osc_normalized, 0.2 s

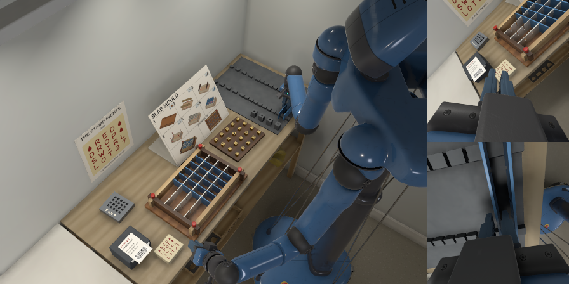R 105 -587 44, 0 0 -100, -82 57 0, 16. L 542 290 251, 49 -66 -57, -82 -14 -55, 10. Base. Camera 484 873 1580, 0 -62 -79, -100 -2 2

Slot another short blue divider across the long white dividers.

[0.001, 0.000, -0.007, 0.000, 0.000, 0.000, 0.65, 0.000, 0.000, 0.000, 0.000, 0.000, 0.000, 0.79, 0.000, 0.000, 0.000]
